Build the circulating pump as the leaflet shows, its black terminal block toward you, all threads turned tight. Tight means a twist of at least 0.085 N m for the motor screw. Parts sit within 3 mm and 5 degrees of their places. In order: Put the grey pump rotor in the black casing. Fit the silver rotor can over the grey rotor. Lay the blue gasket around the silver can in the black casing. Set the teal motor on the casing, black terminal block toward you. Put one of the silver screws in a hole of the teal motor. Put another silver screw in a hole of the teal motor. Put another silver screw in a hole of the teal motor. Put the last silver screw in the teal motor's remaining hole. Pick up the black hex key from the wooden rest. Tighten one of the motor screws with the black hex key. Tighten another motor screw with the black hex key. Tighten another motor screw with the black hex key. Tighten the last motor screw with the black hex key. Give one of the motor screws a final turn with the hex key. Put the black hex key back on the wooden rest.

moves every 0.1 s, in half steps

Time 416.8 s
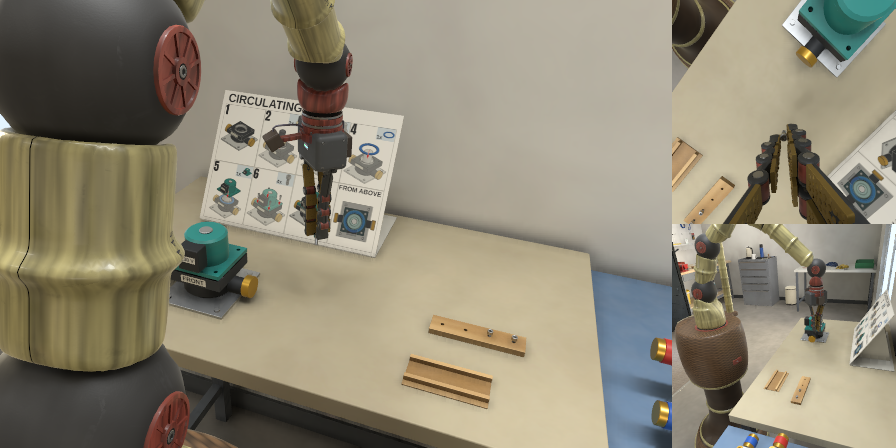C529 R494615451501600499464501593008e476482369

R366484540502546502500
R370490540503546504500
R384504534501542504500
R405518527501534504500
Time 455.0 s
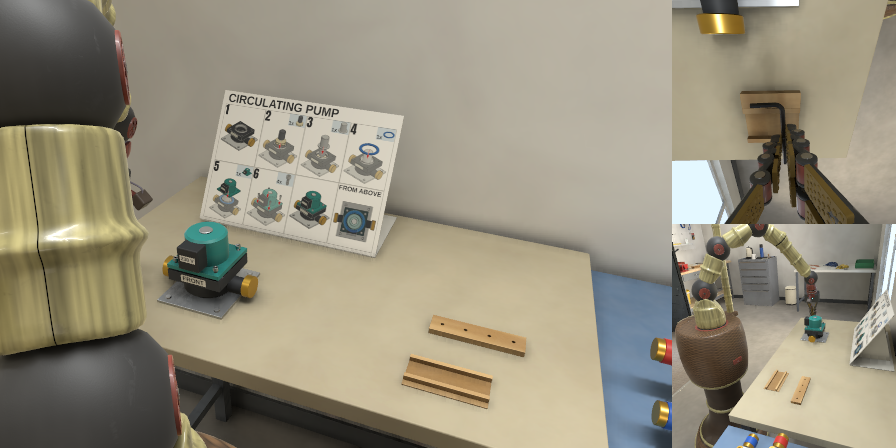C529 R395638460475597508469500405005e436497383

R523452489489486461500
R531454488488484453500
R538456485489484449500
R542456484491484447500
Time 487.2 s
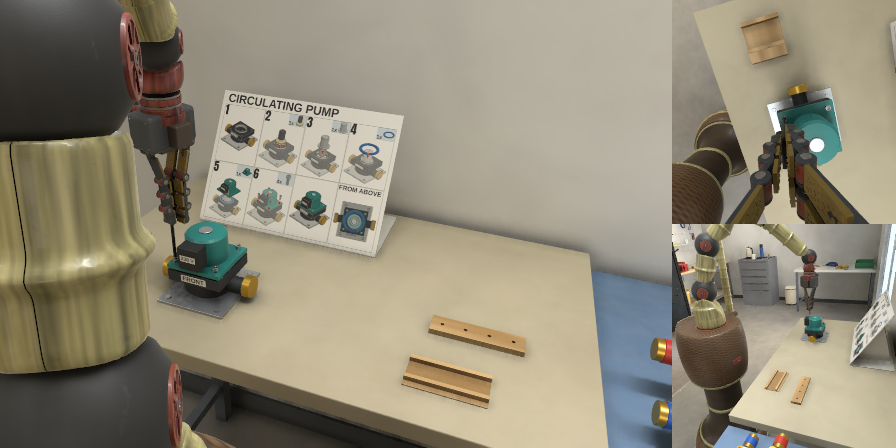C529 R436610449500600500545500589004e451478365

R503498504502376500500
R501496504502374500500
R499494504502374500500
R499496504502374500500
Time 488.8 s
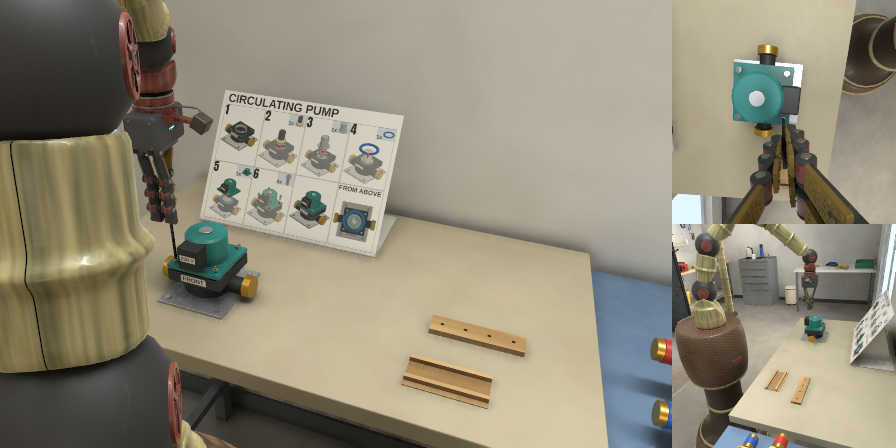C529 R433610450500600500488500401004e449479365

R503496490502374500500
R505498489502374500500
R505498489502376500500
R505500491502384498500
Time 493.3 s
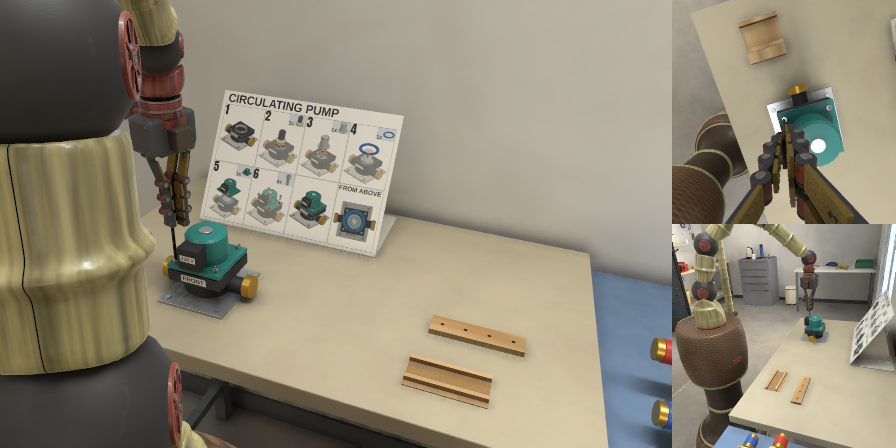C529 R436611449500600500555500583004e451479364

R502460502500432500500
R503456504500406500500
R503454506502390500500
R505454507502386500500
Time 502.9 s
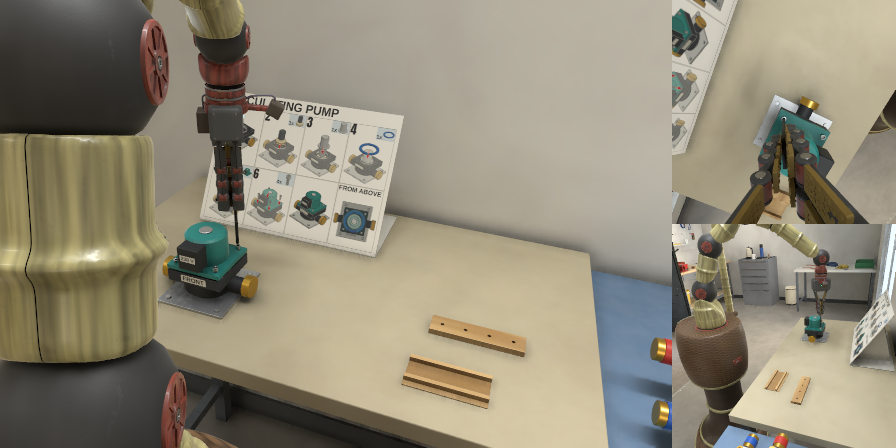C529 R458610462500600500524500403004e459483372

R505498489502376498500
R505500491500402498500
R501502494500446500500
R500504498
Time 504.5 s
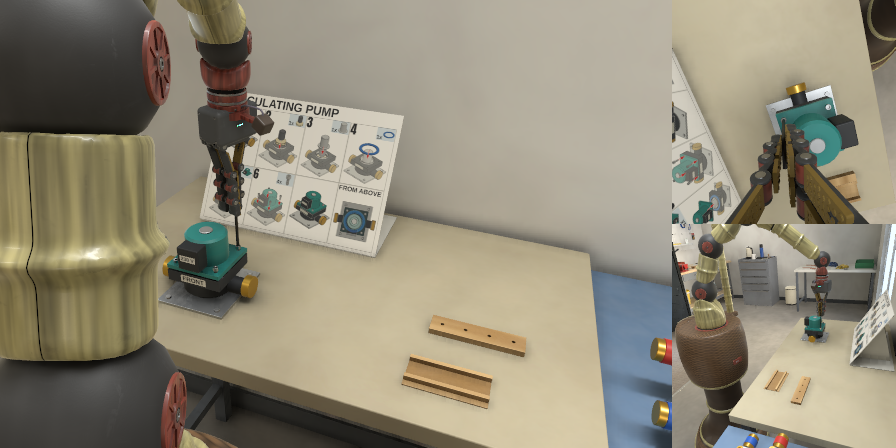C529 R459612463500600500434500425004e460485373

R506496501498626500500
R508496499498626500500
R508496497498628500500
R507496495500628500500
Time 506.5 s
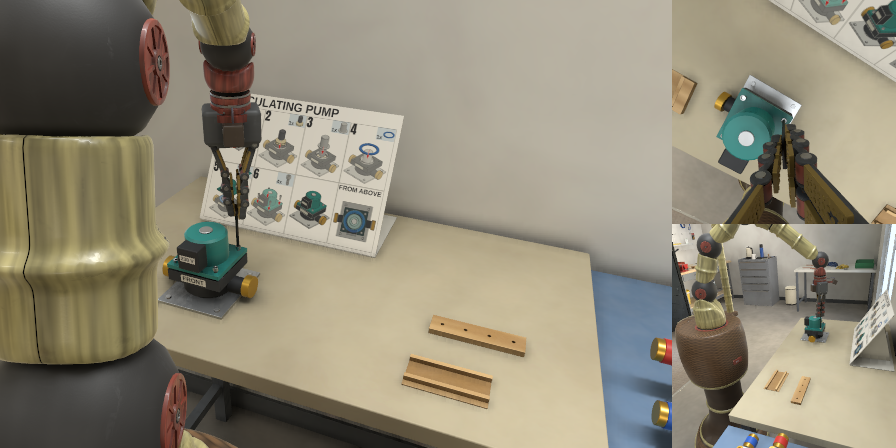C529 R461612460500600500598500522004e460484372

Re500494518
hold
hold
hold
R501488496500492500500
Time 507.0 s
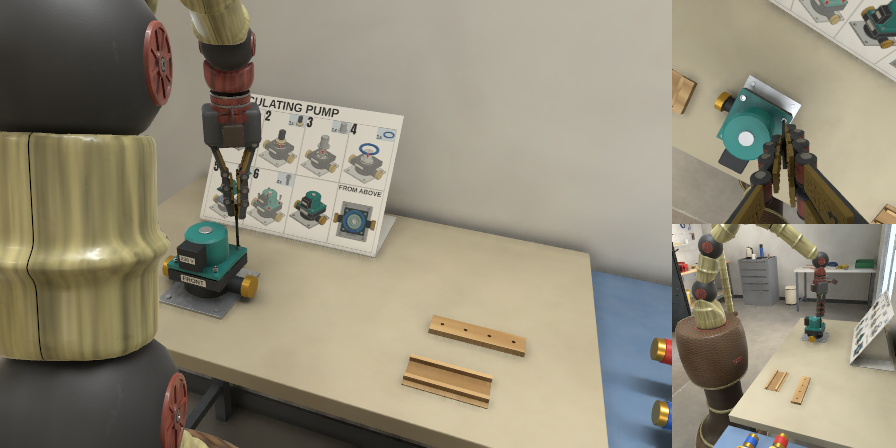C529 R461612460500600500598500522004e460483372

R501482496500478500500
R504482497500440500500
R506492501500402500500
R506496503500382500500
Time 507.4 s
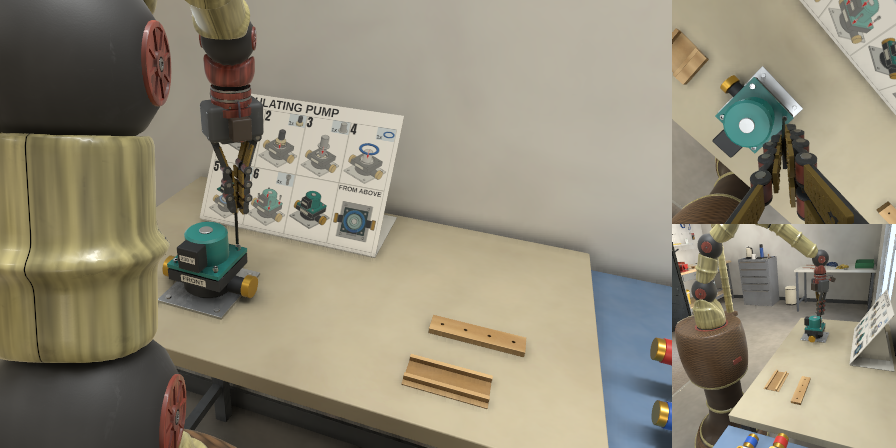C529 R461610460500600500582500557004e461482372

R505498503502376500500
R505496503502376500500
R503496504502374500500
R501494504502374498500
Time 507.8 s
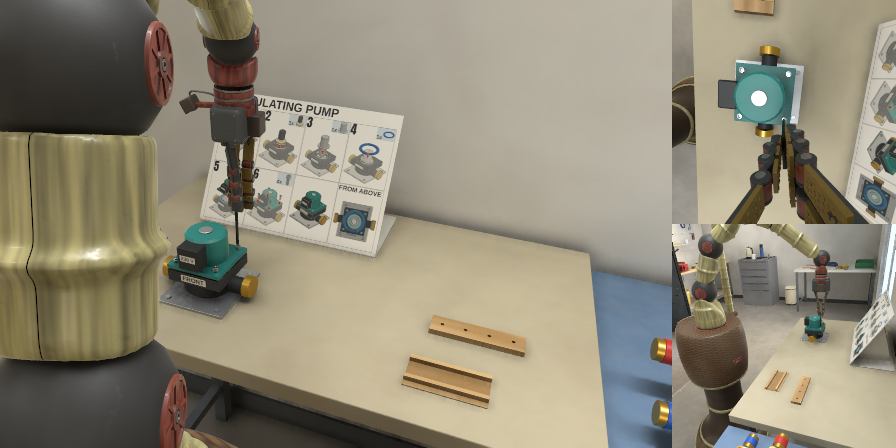C529 R462610462500600500511500599004e461483373

R499496504502374498500
R499496504500376498500
R496496503500376500500
R494496503500376500500
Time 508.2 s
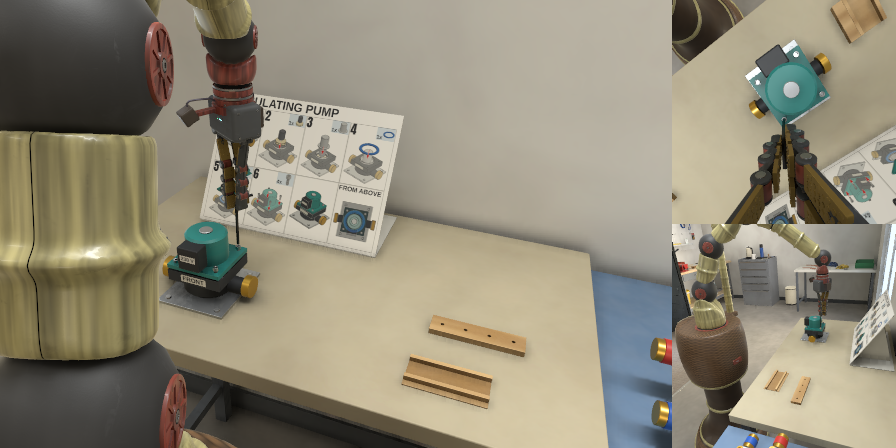C529 R461610463500600500431501572004e461484373

R494498499502374500500
R494496499502374500500
R494496497500374500500
R493496495500374498500
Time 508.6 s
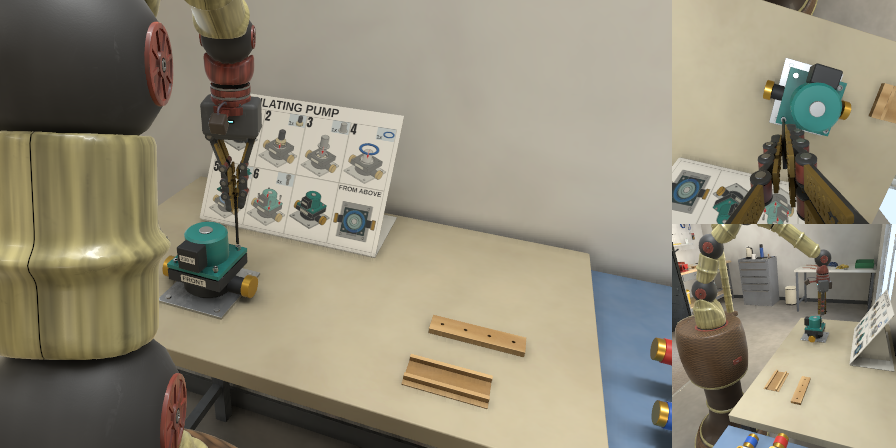C529 R460610464500600500400500493004e460484374

R493498493502374498500
R493496493502376500500
R495496491500376500500
R499496490500374500500
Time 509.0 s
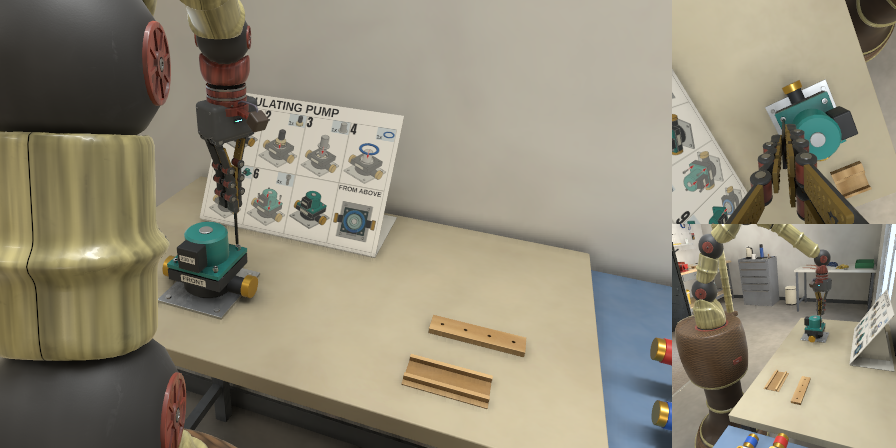C529 R459610463500600500441500419004e460484373

R499496490502374500500
R501496490502374500500
R501496490502374498500
R503496492502374498500
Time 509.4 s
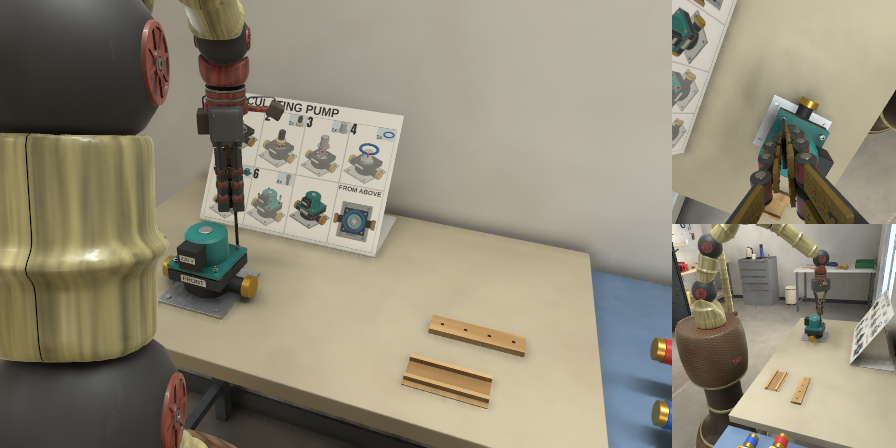C529 R458610461500600500524500403004e460483372

R503498492500384500500
R503500494500424500500
R503504495500468500500
R502504498
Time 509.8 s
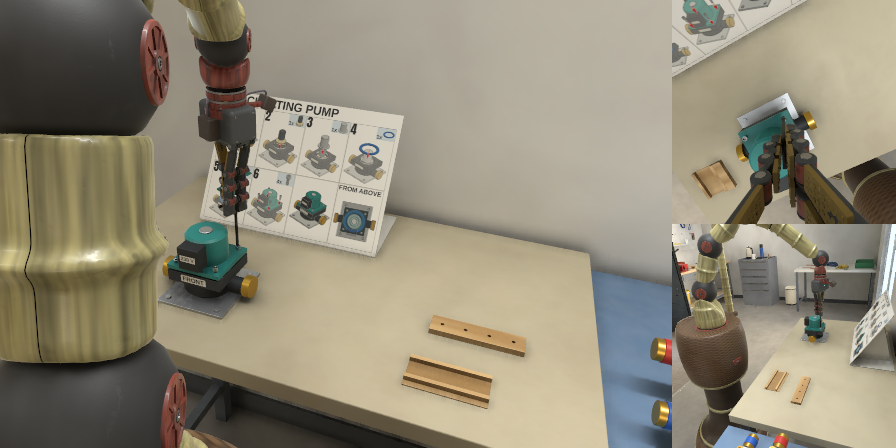C529 R459611461500600500572500431004e460483372

R501504496
R499502496
hold
hold
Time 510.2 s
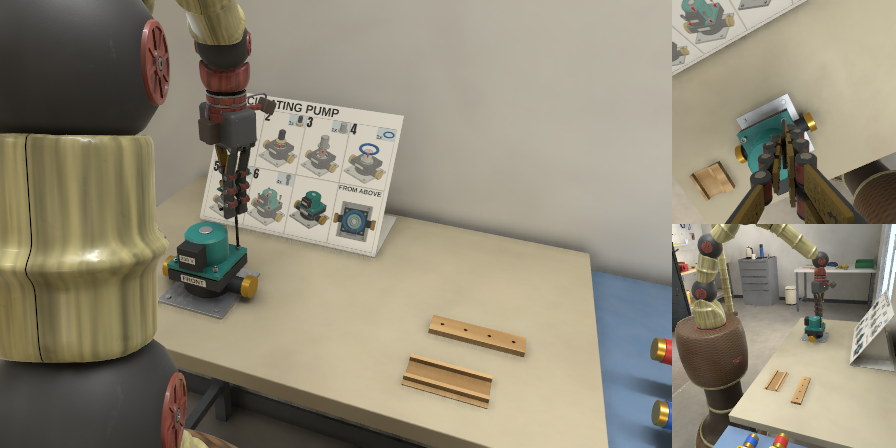C529 R459612461500600500572500431004e460483372

R498496498500548502500
R496496503500598502500
R496496503498624502500
R499496504498626502500
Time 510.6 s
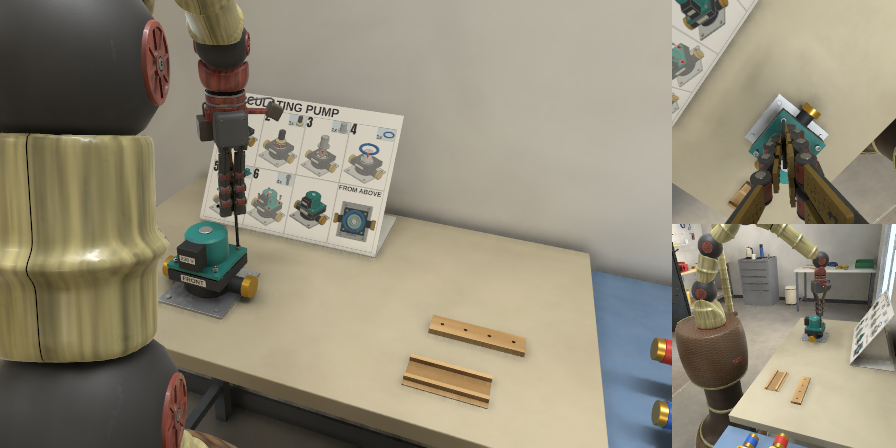C529 R459612461500600500537500407004e459484373

R501496504500626502500
R503496504500628502500
R505496503500628502500
R506496503498626502500
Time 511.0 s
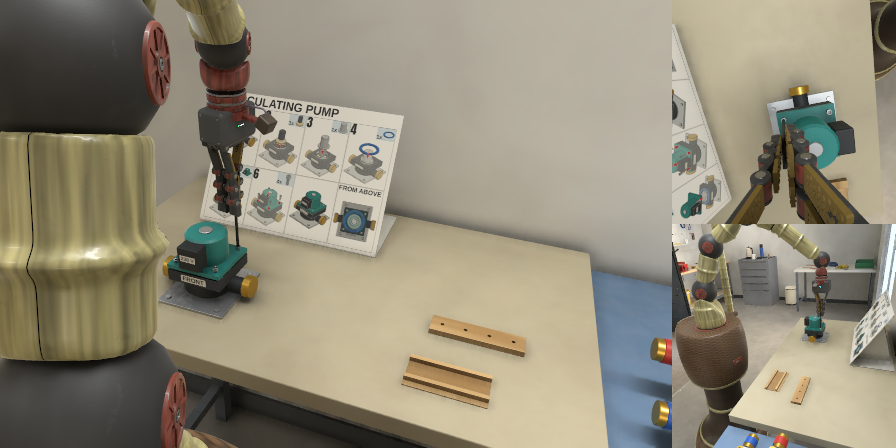C529 R459612463500600500452500412004e460484374

R506496501498626500500
R508496499498626500500
R508496497500626500500
R507496495500626500500
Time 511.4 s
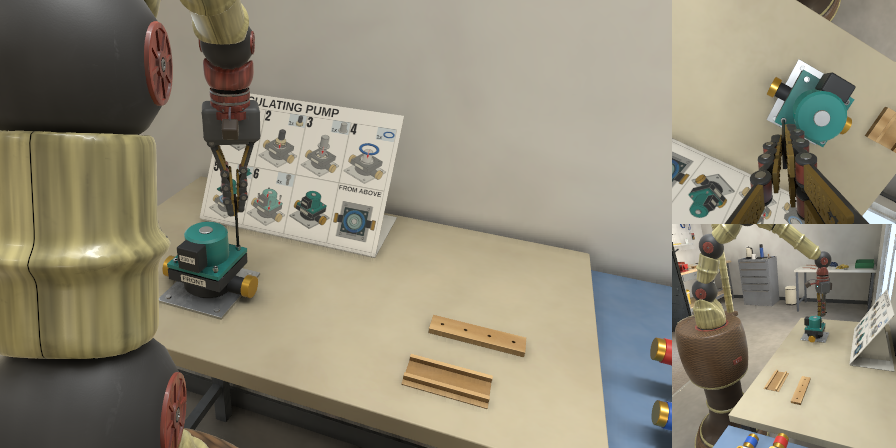C529 R460612464500600500400500492004e460485374

R507496495498626500500
R507496493498628500500
R507496491498628502500
R507496489498626500500
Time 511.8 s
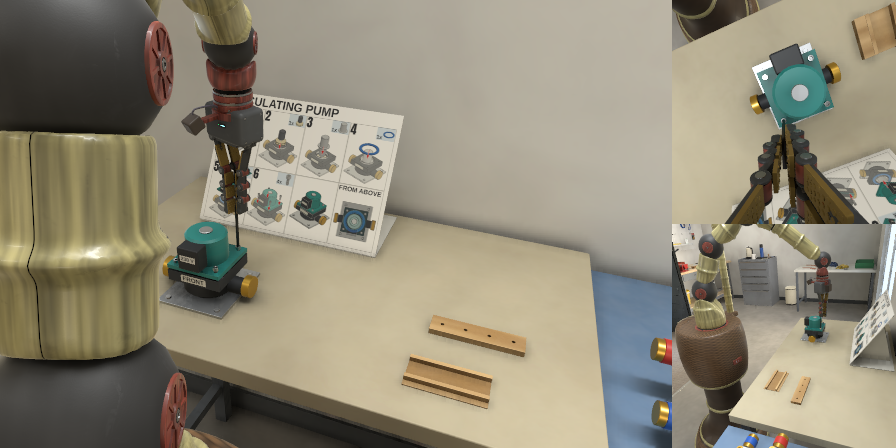C529 R461612463500600500431500572004e461485374

R505496489498626500500
R503496490498626500500
R500496488498628500500
R498496488498628500500
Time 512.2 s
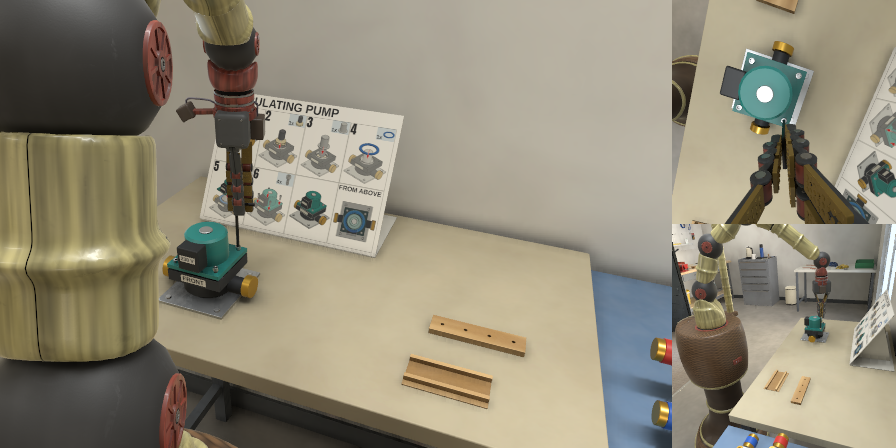C529 R462612462500600500500500600004e461484373

R496496488498626500500
R497496490498626502500
R495496491498626502500
R495496493498620500500
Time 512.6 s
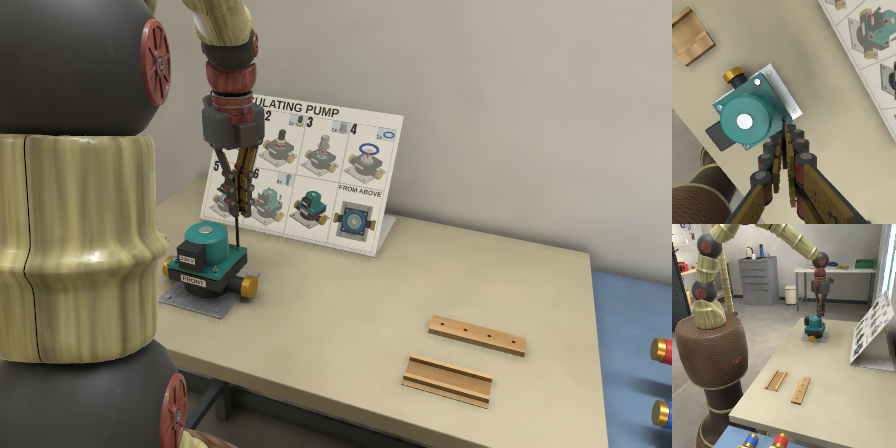C529 R461612461500600500577500563004e461484372

R495496495498578500500
R497496496498532500500
hold
Re498496516
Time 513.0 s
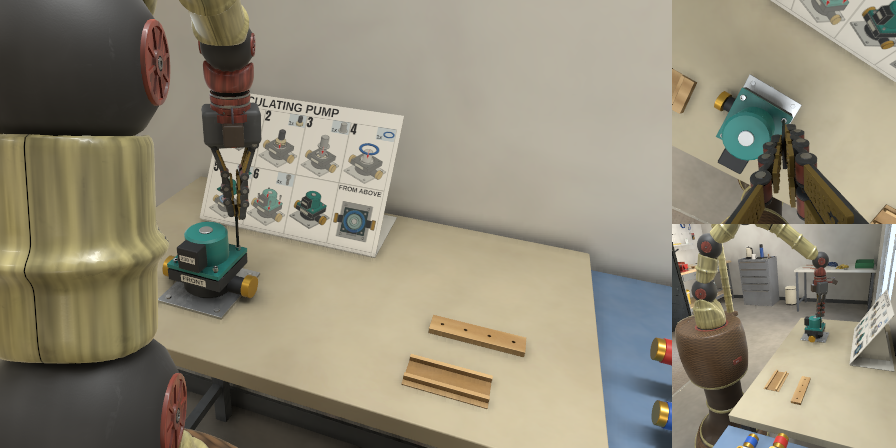C529 R461612460500600500597500523004e460484372

hold
hold
hold
R501488496500494500500
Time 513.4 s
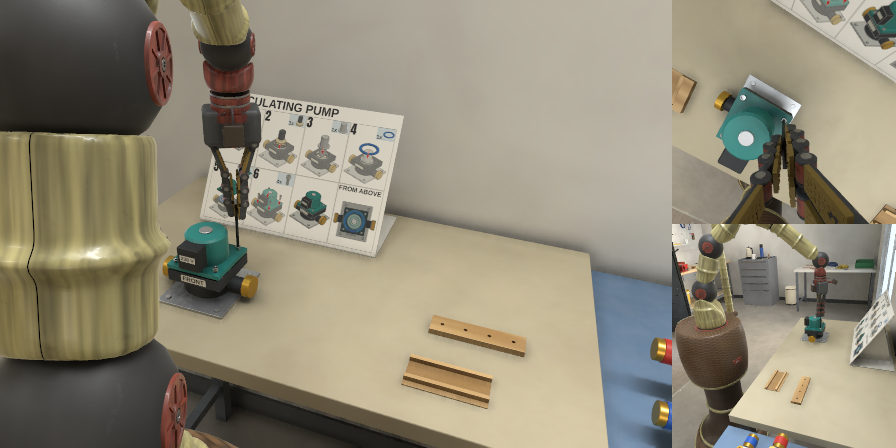C529 R461612460500600500597500523004e460483372

R501482496500480500500
R504482497500440500500
R506490501500402500500
R506496503500380500500
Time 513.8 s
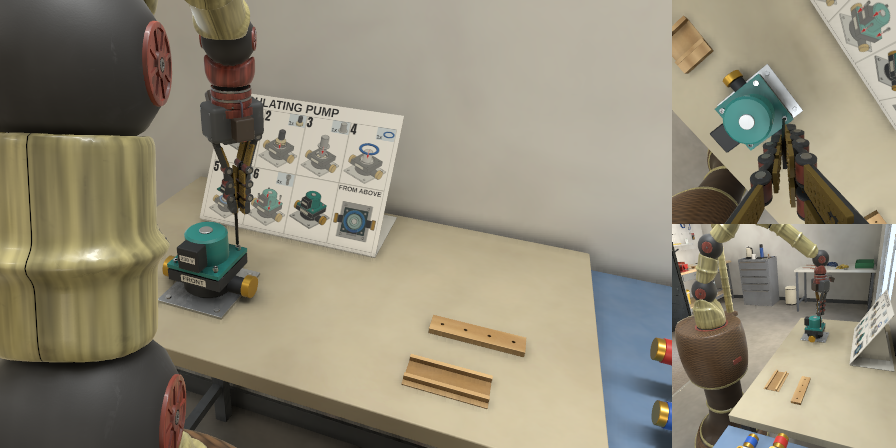C529 R461610461500600499576500565004e461482372

R506498503502376500500
R505496503502374500500
R503496504502374500500
R501496504500376500500
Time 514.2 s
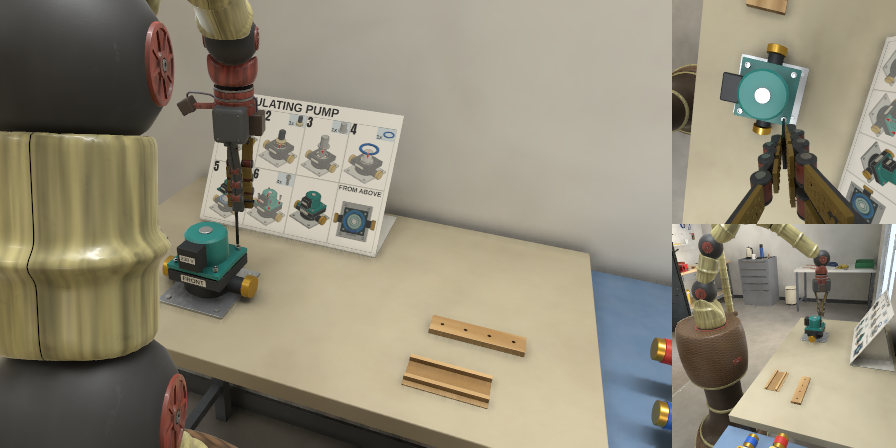C529 R462610462500600500509500600004e461483373

R499496504500376500500
R499496504502374500500
R496496503502374500500
R494496501502374498500
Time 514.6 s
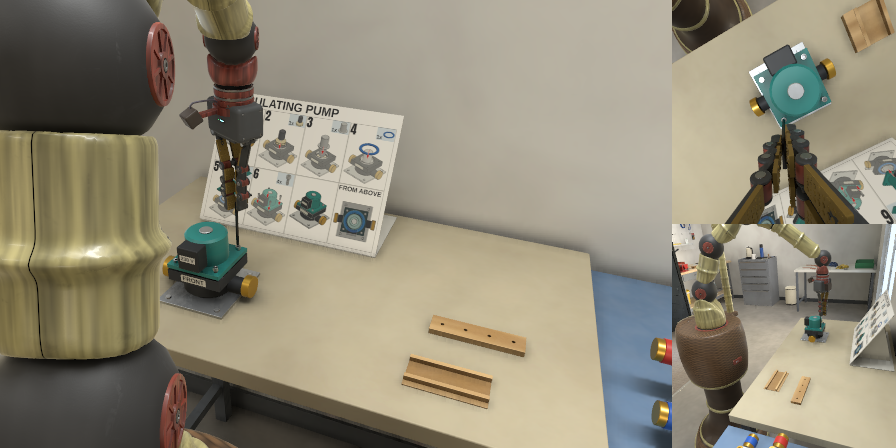C529 R462610463500600500430500571004e461484373

R494496501502374498500
R494496499500374500500
R494498497500376500500
R493496495502376500500
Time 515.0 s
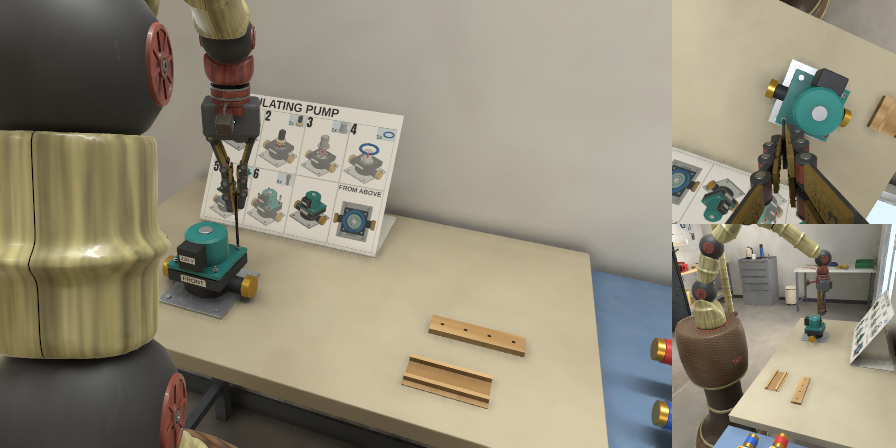C529 R460610464500600500400500492004e460484374

R493496493502374500500
R493496493502374498500
R495496493500374498500
R497496490500376498500
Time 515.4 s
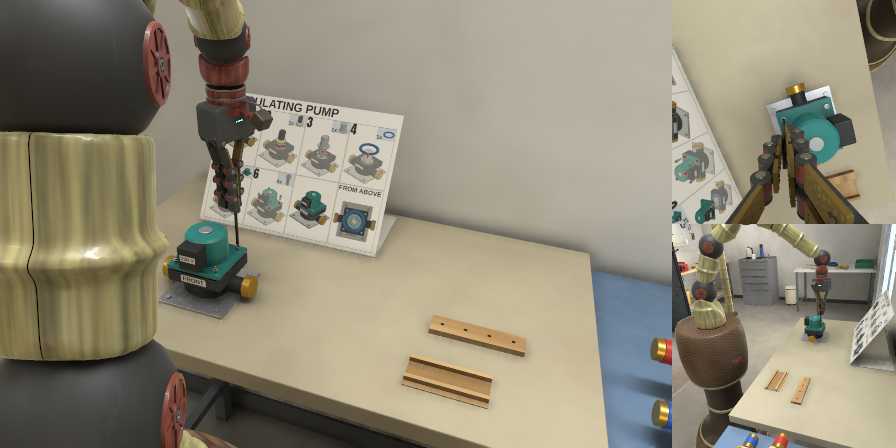C529 R459610463500600500442500419004e459484373

R499496490500376500500
R500496488502374500500
R503496490502374500500
R505496489502374500500
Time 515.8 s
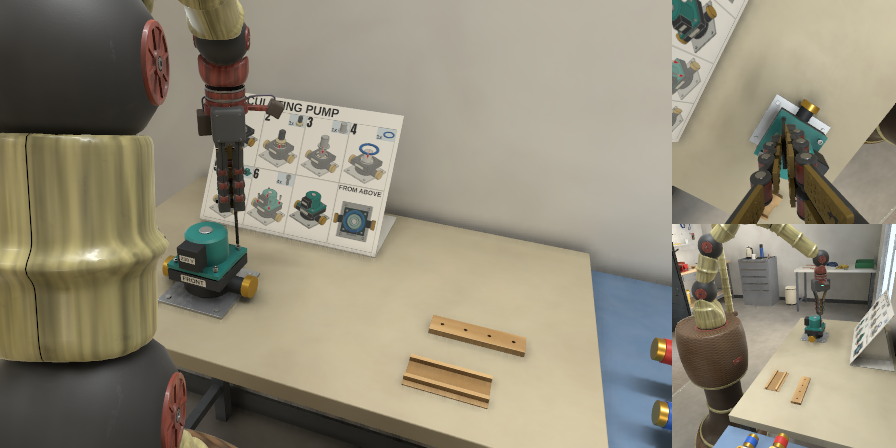C529 R459610461500600500535500406004e459483372

R505500491500382500500
R503502494500424500500
R501504496500468500500
R500504498
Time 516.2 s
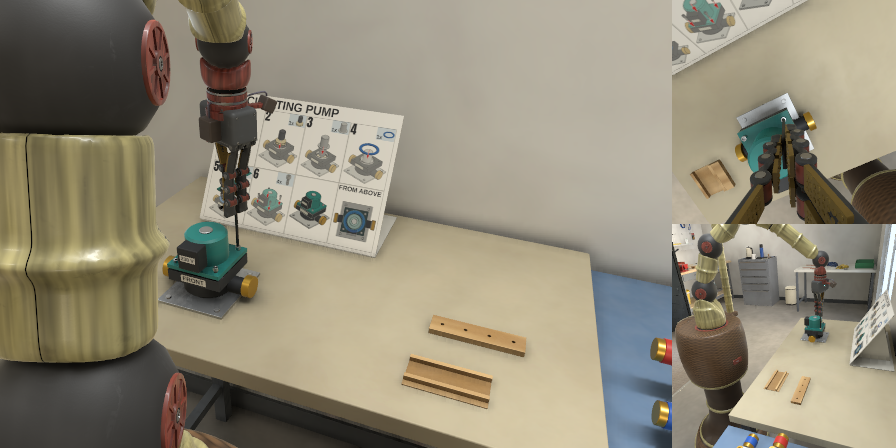C529 R459611461500600500573500431004e460483372

R499504496
hold
hold
R499496496500500500500
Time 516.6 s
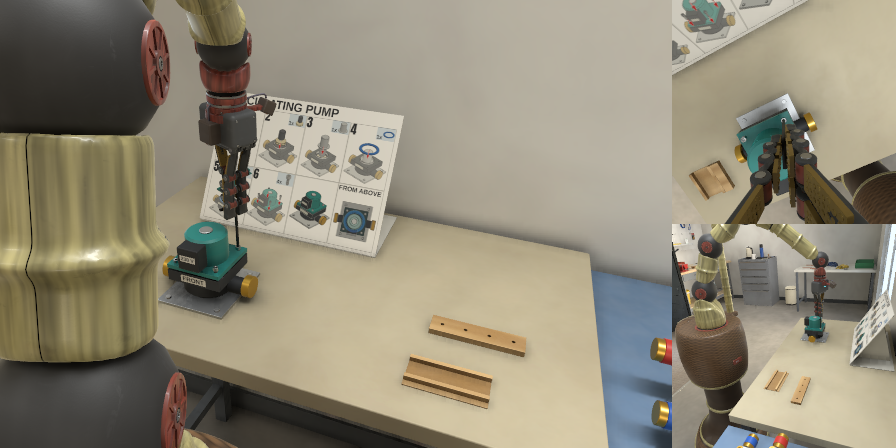C529 R459612461500600500573500431004e460483372

hold
hold
R500496500500550502500
R498496502498598502500
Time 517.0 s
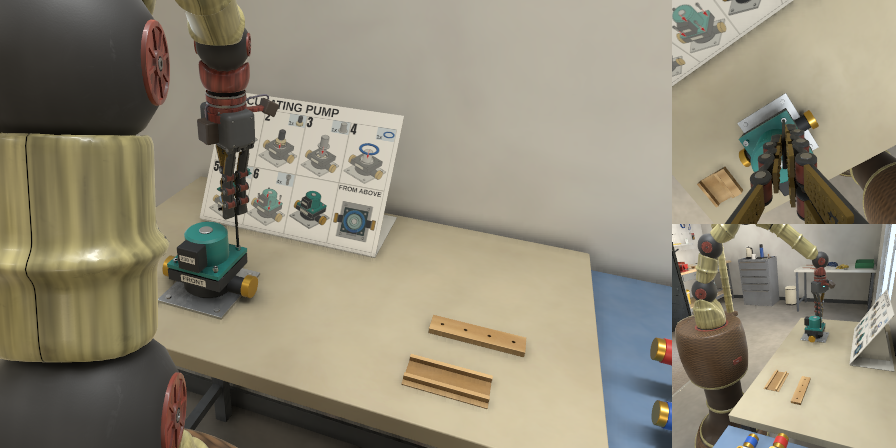C529 R459612461500600500565500424004e460483372

R499496504498624502500
R499496504498626500500
R501496504500626500500
R503496504500626500500
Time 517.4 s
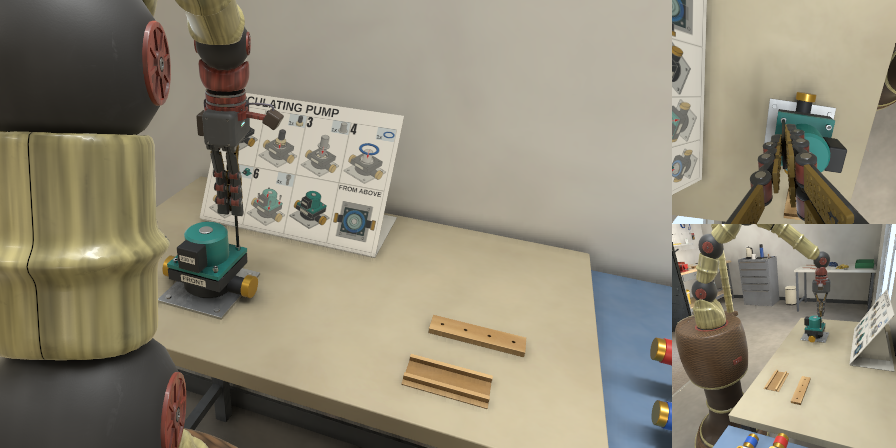C529 R458612462500600500473500404004e459484373

R505496503500628500500
R506496503500628500500
R506496501500628500500
R508496499500626500500
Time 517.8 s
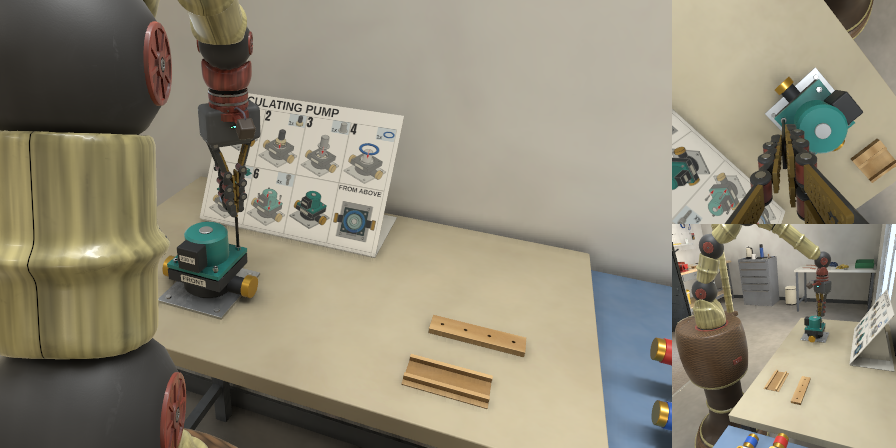C529 R459612464500600500408500460004e460485374

R508496497500626500500
R510496497498628502500
R509496495498628500500
R507496493498626500500
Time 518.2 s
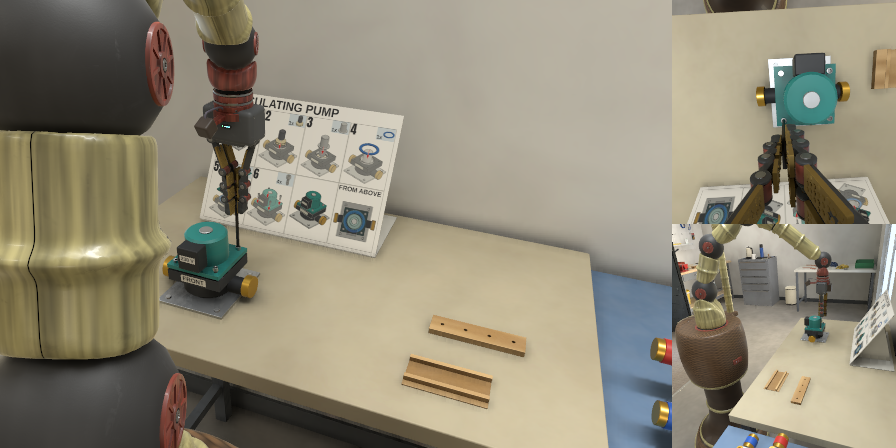C529 R461612464499600500407499536004e461485374

R505496491498626500500
R505496489500628500500
R505496489498628500500
R503496490498626500500
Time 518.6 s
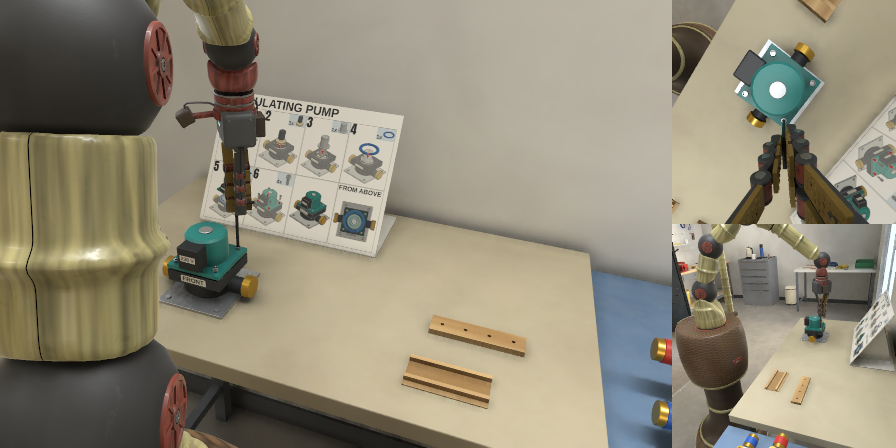C529 R462612462500600500468500595004e461484373

R501496490498626502500
R498496488498628500500
R496496488498628500500
R497496490498626500500
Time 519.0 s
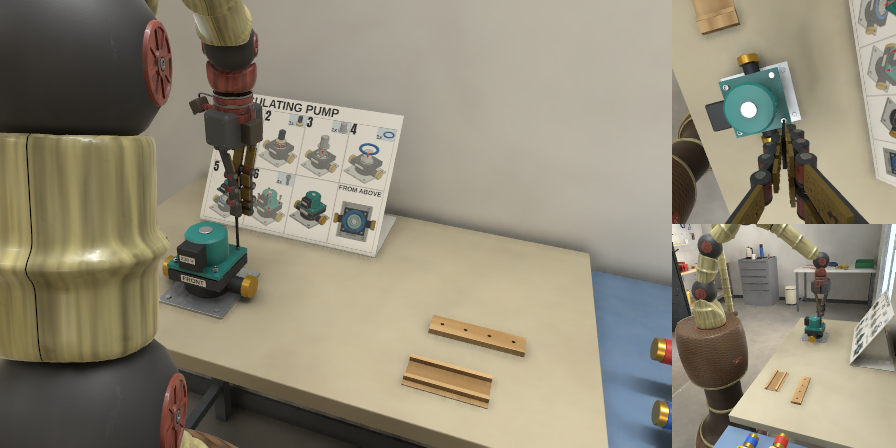C529 R462612461500600500562500578004e461484373

R495496491498626502500
R495496493498620502500
R495496495500578500500
R497496494500532500500
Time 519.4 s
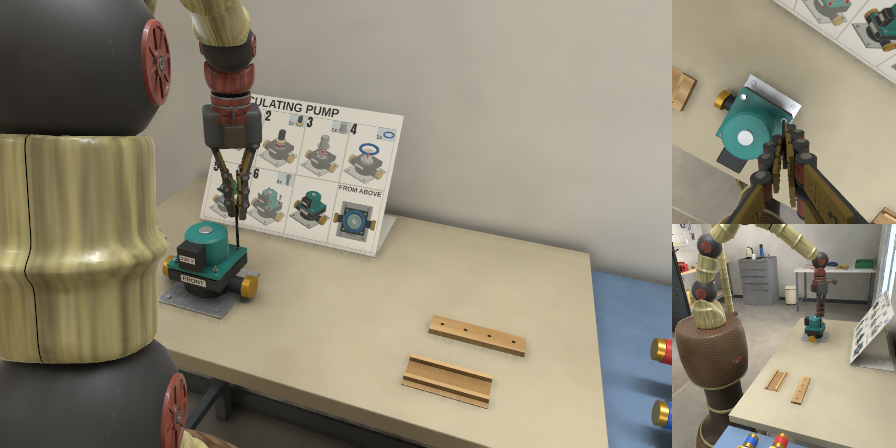C529 R461612460500600500597500525004e460484372

Re498498518
R501496496
R501496496498500500500
hold
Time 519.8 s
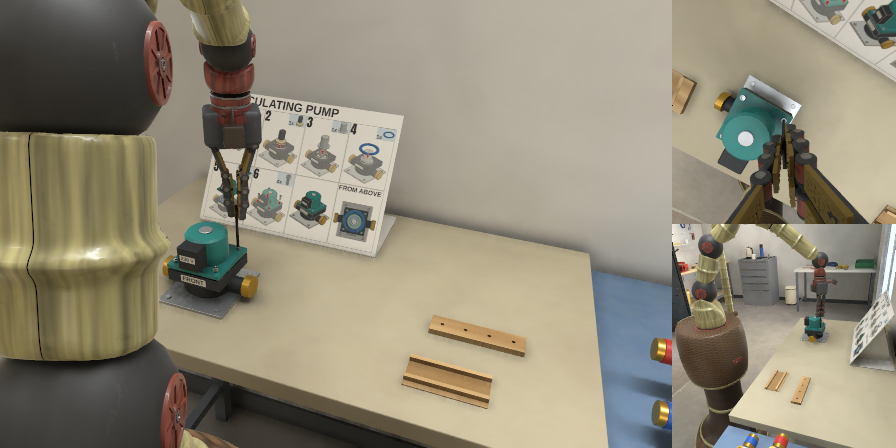C529 R461612460500600500598500522004e460483372

hold
R501488496498492500500
R501482496498478500500
R504482497500442500500
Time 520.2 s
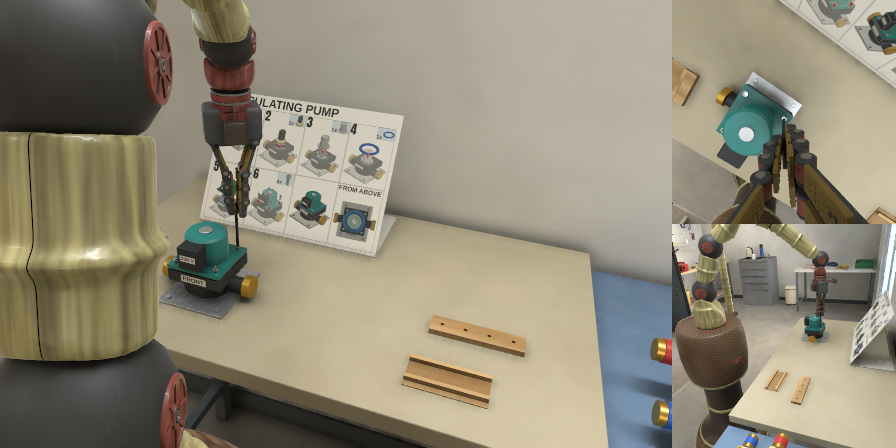C529 R461610460500600499595500532004e460482372

R506490501502406500500
R506496503502386500500
R505498505500382500500
R503496506502380500500
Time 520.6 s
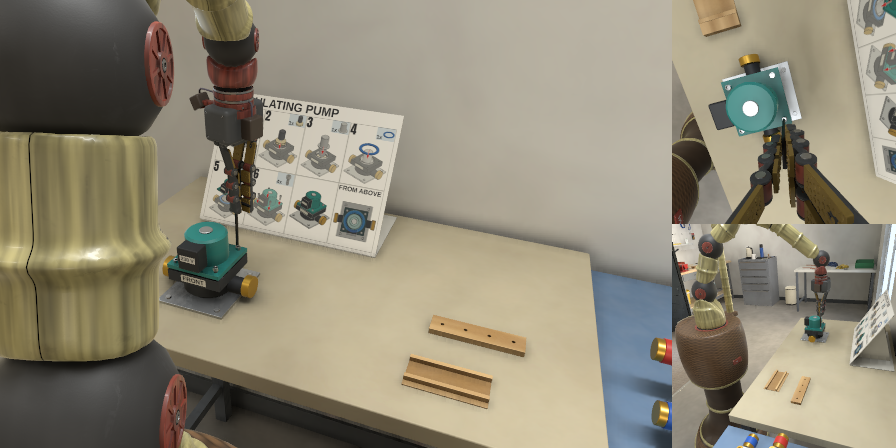C529 R462610461500600499545501589004e461483372

R503496504502380500500
R502496502502380498500
R500496502502380498500
R497496505500380500500
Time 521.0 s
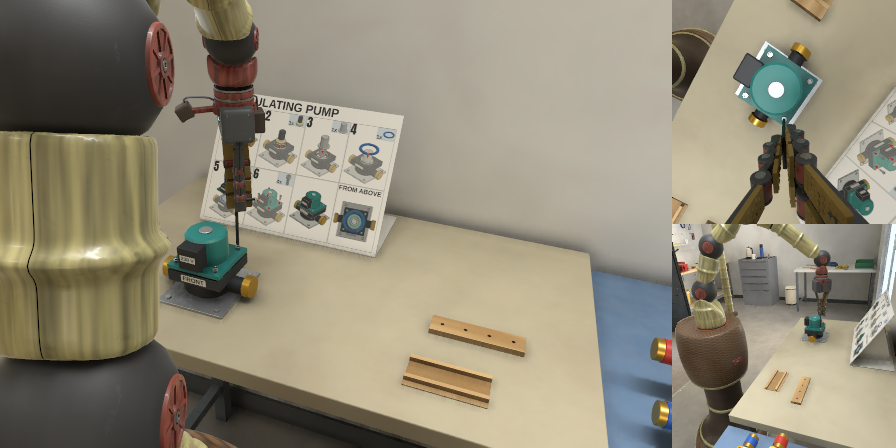C529 R462610462500600500473500596004e461483373

R496496503500380500500
R496496503500380500500
R494496501502380500500
R494496499502380500500
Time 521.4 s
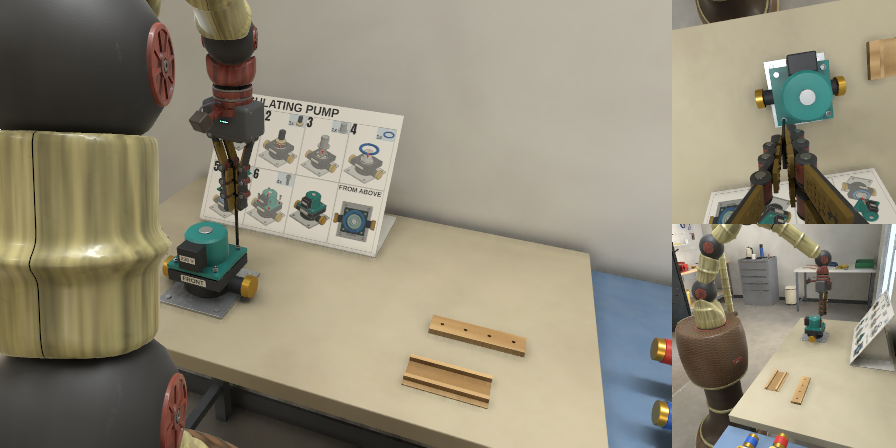C529 R461610464500600500411500545004e461484374

R494496497502378498500
R494496497502378498500
R494496497500380500500
R493496495500380500500
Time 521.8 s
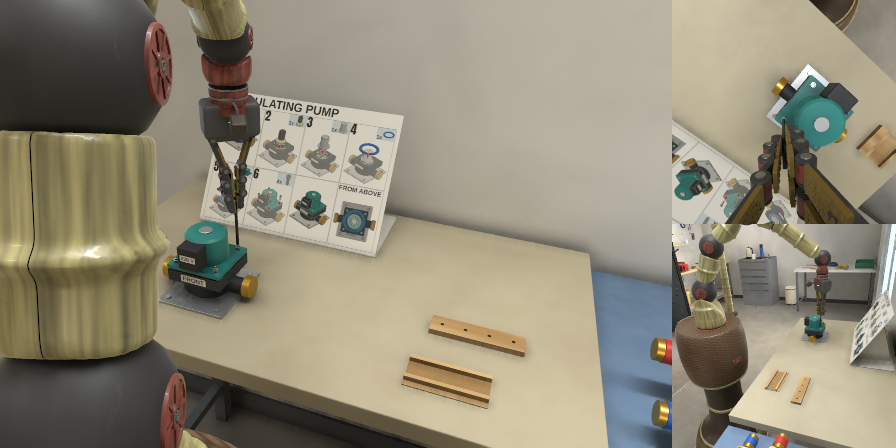C529 R459610464500600500407500463004e460484374

R495496493500380500500
R497498490502380500500
R499500490502388500500
R499502492502426500500
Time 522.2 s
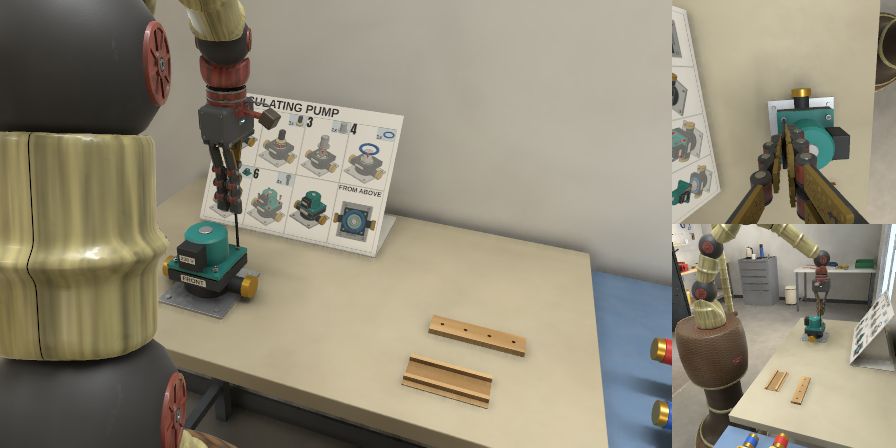C529 R459611462500600500471500404004e460484373

R499502496
R500502498500494500500
R502504498
hold
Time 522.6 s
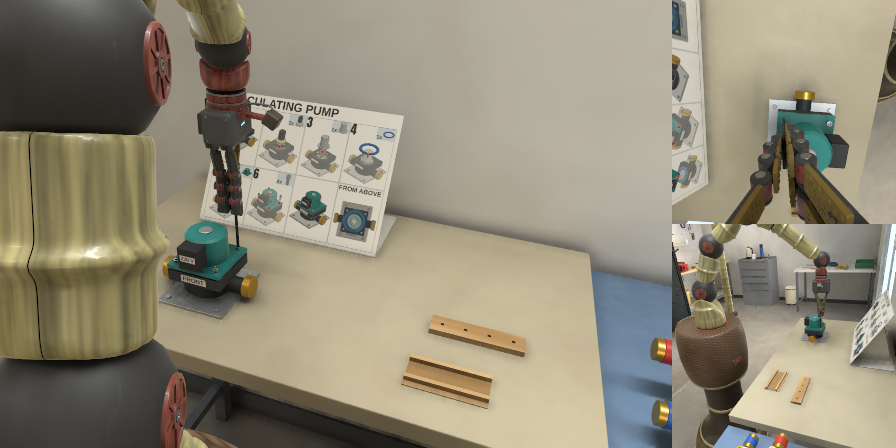C529 R458612463500600500477500403004e460484374

R501500496
hold
R499496496500500498500
hold
hold
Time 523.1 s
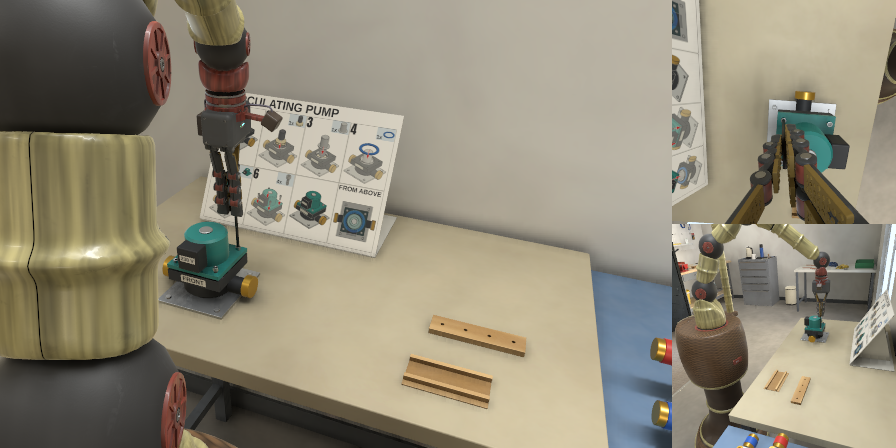C529 R458612462500600500477500403004e459484374

hold
R502496500500546500500
R504496501500594500500
R506496501498620500500
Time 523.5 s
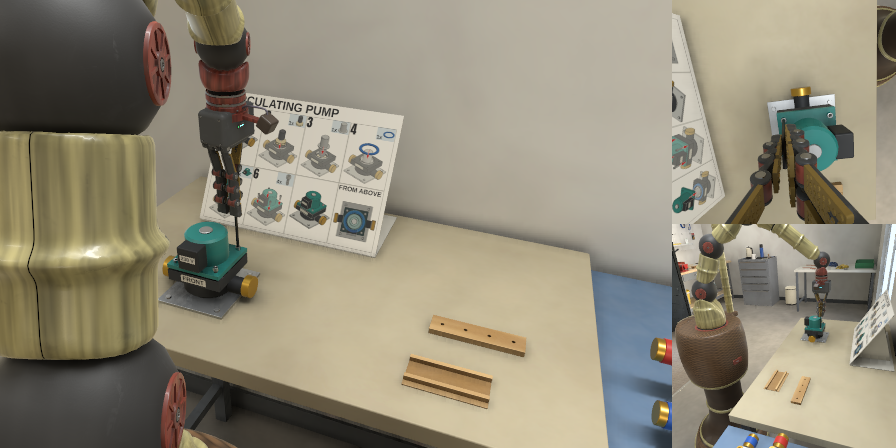C529 R459612463500600500449500414004e459484374

R506496501498622500500
R508496499500622500500
R508496497500622500500
R508496497500622500500
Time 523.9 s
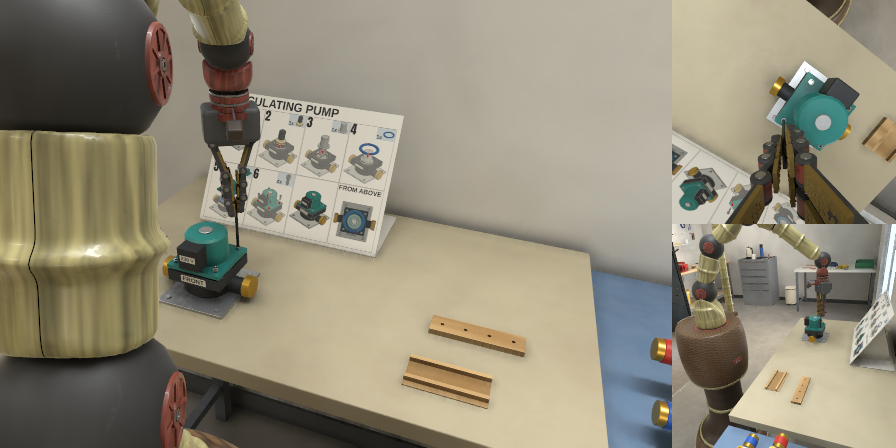C529 R460612464500600501402500482004e460485374

R507496495498622500500
R507496495498620500500
R507496493498620500500
R507496491498622500500
